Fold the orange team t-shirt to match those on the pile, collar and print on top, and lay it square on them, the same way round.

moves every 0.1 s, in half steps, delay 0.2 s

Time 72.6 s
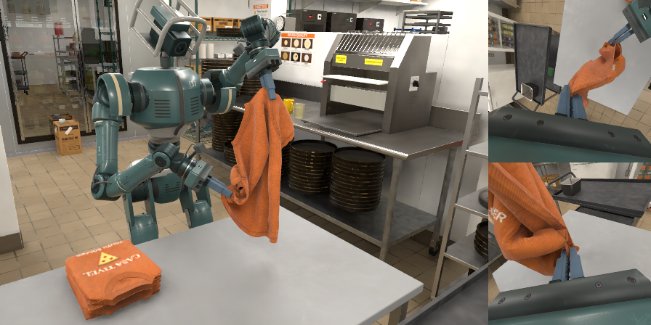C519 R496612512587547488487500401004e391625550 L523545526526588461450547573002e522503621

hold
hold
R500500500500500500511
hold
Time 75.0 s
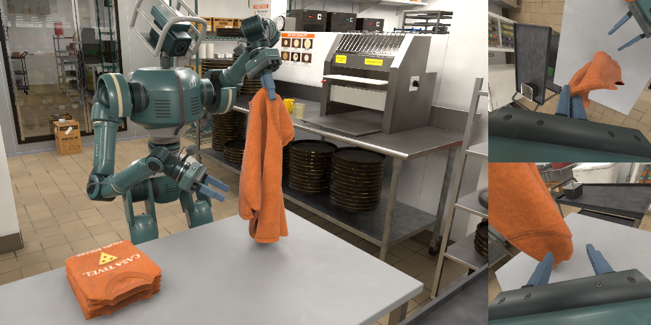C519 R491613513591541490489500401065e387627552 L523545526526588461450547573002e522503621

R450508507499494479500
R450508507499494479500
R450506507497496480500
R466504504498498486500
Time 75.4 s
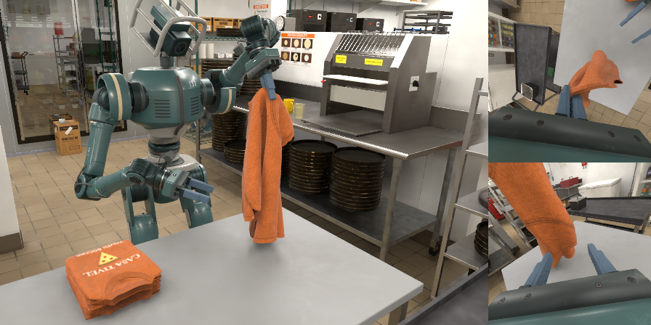C519 R479614514596526493492500400068e373630560 L523545526526588461450547573002e522503621

R488502503499498494503
hold
R502500501500500500500
hold
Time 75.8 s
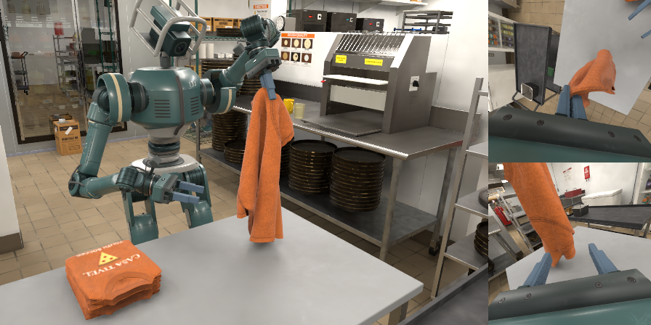C519 R474615515598518494494500400071e366630565 L523545526526588461450547573002e522503621

hold
hold
hold
hold
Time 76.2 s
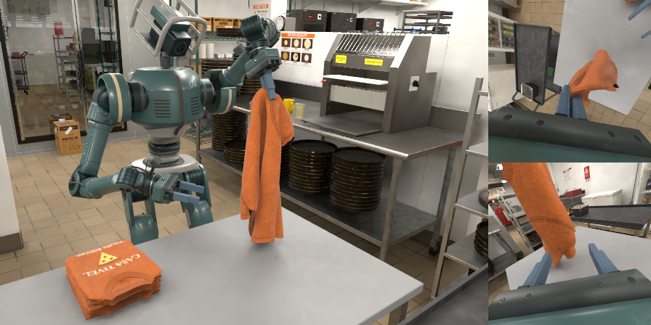C519 R474615515598518494494500400071e366630565 L523545526526588461450547573002e522503621

hold
hold
hold
hold
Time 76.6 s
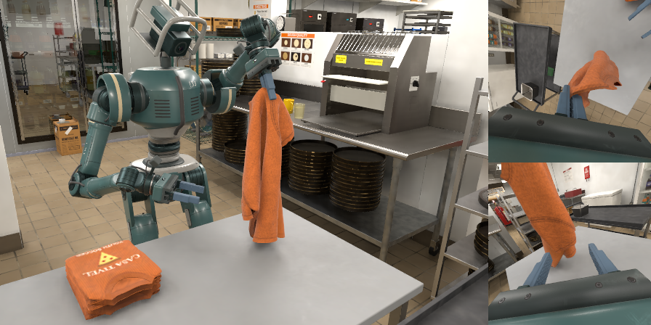C519 R474615515598518494494500400071e366630565 L523545526526588461450547573002e522503621

hold
hold
hold
hold
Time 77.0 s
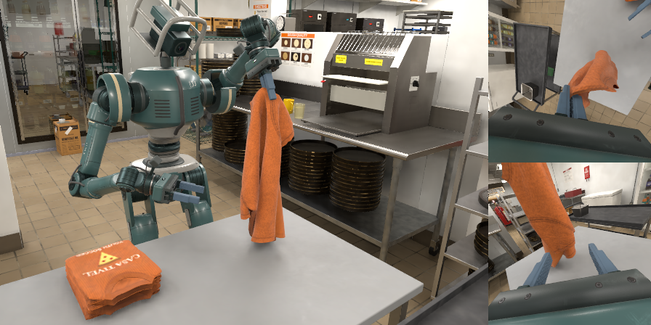C519 R474615515598518494494500400071e366630565 L523545526526588461450547573002e522503621

hold
hold
hold
hold
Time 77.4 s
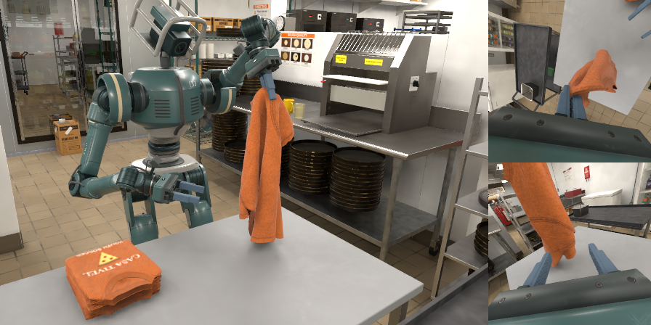C519 R474615515598518494494500400071e366630565 L523545526526588461450547573002e522503621

hold
hold
hold
hold
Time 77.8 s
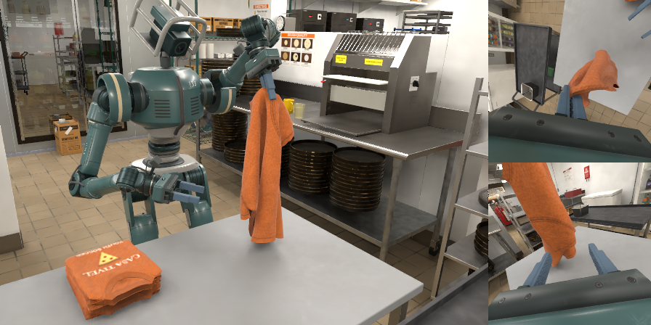C519 R474615515598518494494500400071e366630565 L523545526526588461450547573002e522503621

hold
hold
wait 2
R500494500 L500496500496488505500
R502486501499504502497 L500494500494478508500
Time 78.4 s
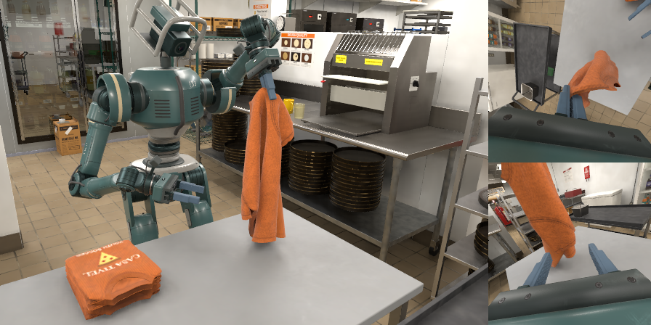C519 R474615515598518494494500400071e366630565 L523545526526588461450547573002e522503621

R502484501500504503500 L499494502493474510500
R502484504500504503496 L499494502493474512500
R502484504500504503500 L499494502493474512500
R503486502500504503500 L499494502493474512500
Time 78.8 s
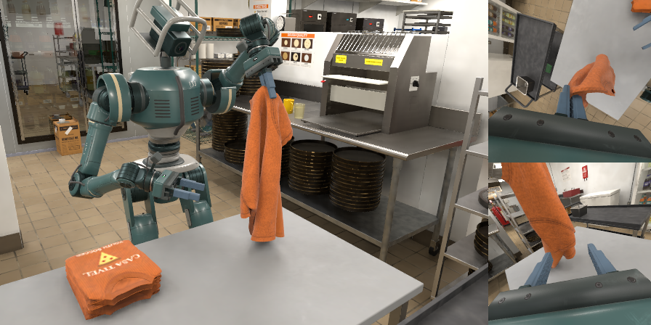C519 R474613515598519492492500400066e366630565 L523544526527588461437547562002e521503621

R502486501500504503500 L499494502491474511500e491490505
R500484503 L499494502491474511500
R502484504500504500500 L498494503491474511500
R503486502500504503496 L500494503493474512500
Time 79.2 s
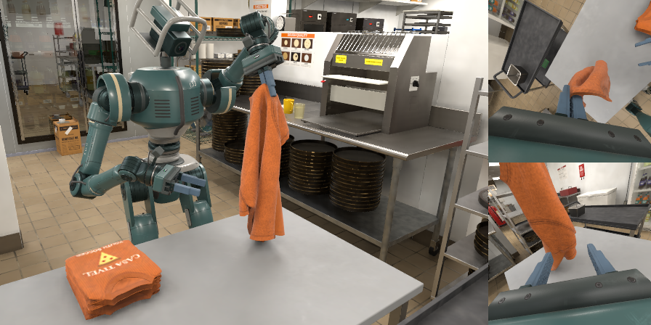C519 R474609516597521489489500401066e367630564 L523543526527588461423544546002e520501621

R503486502500504503500 L500494503493474512500
R502484501500504503495 L499494502491474511500e506504499
R503482502502504501500 L497494500491472511500
R506480499500504500500 L499496502493474512500
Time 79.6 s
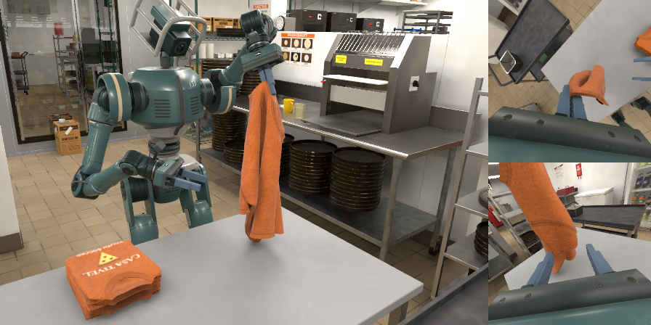C519 R475606517596523486486500401061e369630564 L522542527527588461412539527002e519500622

R507480500499504502500 L499496502493474512500
R506478499500504503500 L499494502491474511500
R506478499502504501500 L499494502491474511500
R507480498500504500497e525502497 L499496502491476511500
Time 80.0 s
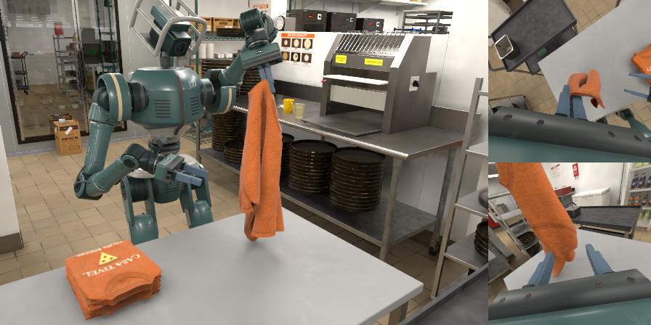C519 R476602517596524483483500401061e372631562 L522541527527588461405532507002e519501622

R508478499499504502500e533506500 L499496502493476512500
R507478500500504503500e534504501 L500496503493474512500e506504499
R506480499500504503500e534504501 L500496503493474510500
R507480498500504500495e534502501 L499496502493474510500
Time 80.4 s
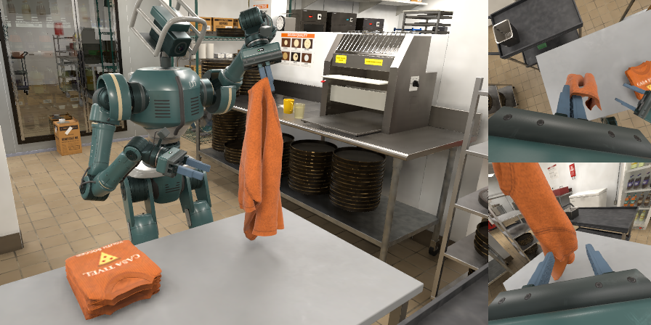C519 R477597516595525481480500402061e377631561 L522540527526588461404523488002e519500622

R507478500500504500500e534502501 L497496500491474511500
R506480499502504501500e534500501 L499494502491476511500
R504488498 L499496502495486506500
R503496500
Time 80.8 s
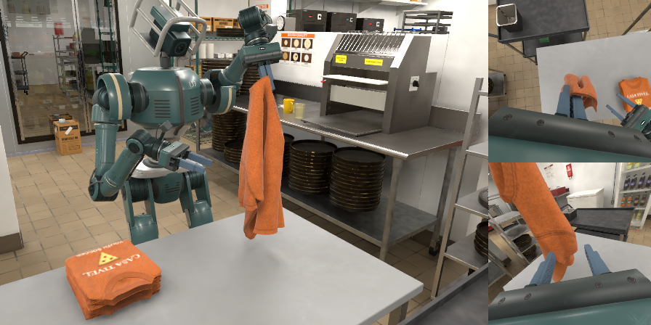C519 R479593516594526478477500403056e384632562 L521539528527588461406515468002e519500622

R500500500 L500500500
hold
hold
L500500500
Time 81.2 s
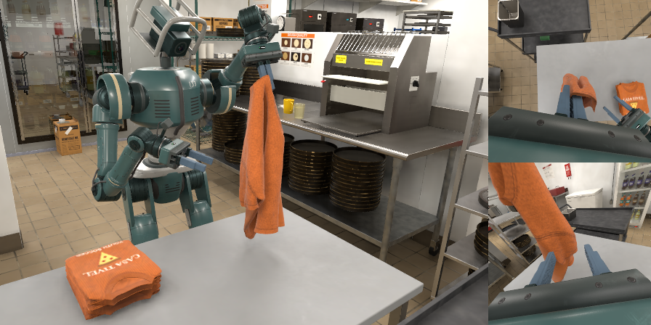C519 R479592516594526477476500403056e387632562 L521539528527588461407513464002e518500622

hold
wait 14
L499502504505496506500
L498504506510492510500
L495506506513492513500
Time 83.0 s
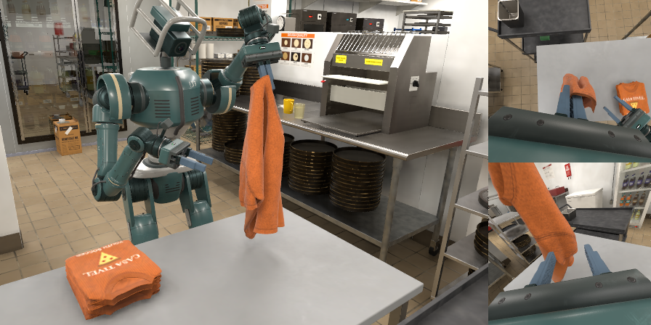C519 R479592516594526477476500403056e387632562 L521539528527588461407513464002e518500622

L495506506514492511500
L497506508513492510500
L497504508511492511500
L494504508513492513500
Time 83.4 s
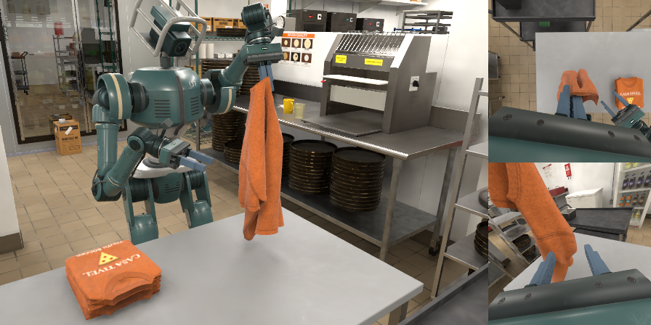C519 R479592516594526477476500403056e387632562 L521540529521593472409508460002e518501619

L495504506513492513500
L495504506513492510500
L497504508513492510500
L495504509511492511500
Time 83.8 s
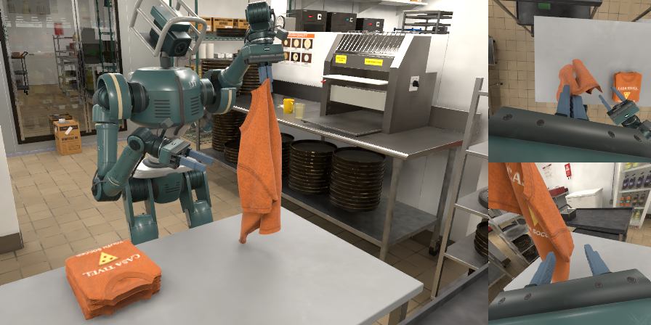C519 R479592516594526477476500403056e387632562 L520541531514597481411504455002e517504614

L497504508511492511500
L495504506513492513500
L495504506513492510500
L496502505508496506500
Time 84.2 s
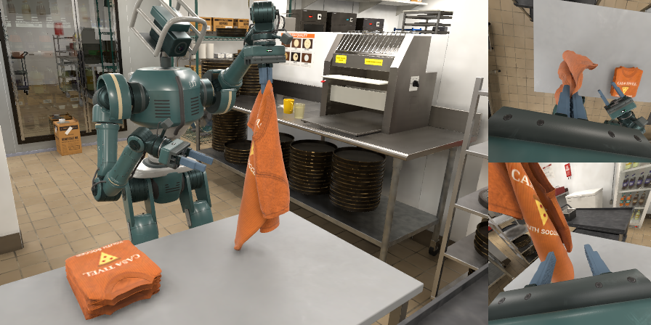C519 R479592516594526477476500403056e387632562 L519542532507599491413502450002e516506610

hold
hold
hold
hold
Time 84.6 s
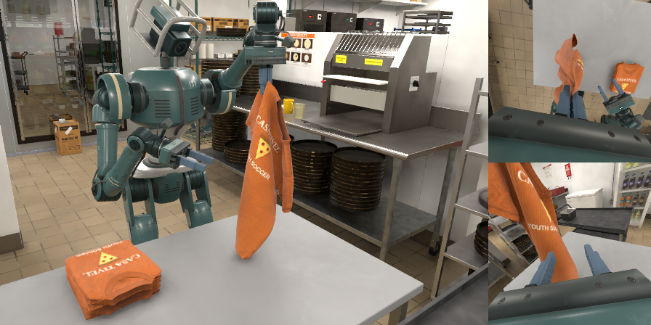C519 R479592516594526477476500403056e387632562 L518542533503600496414501448002e516508607

hold
hold
hold
hold
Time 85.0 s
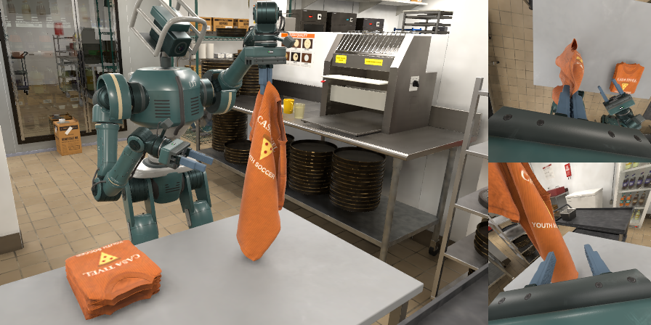C519 R479592516594526477476500403056e387632562 L518542533503600496414501448002e516508607

hold
hold
hold
hold
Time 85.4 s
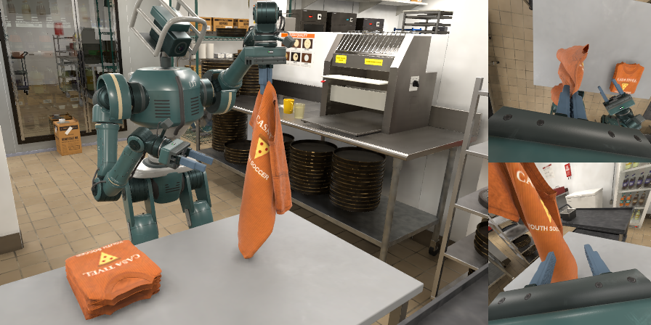C519 R479592516594526477476500403056e387632562 L518542533503600496414501448002e515508607

hold
hold
hold
hold
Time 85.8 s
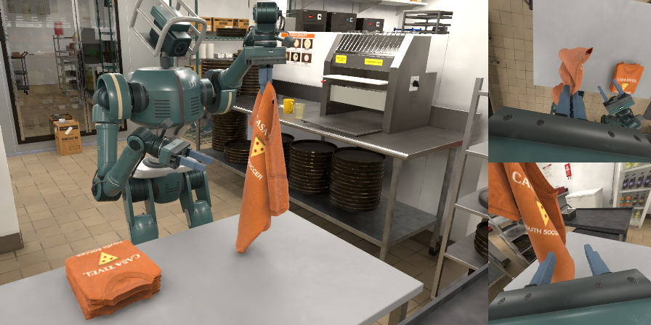C519 R479592516594526477476500403056e387632562 L518542533503600496414501448002e516508607

hold
hold
hold
hold
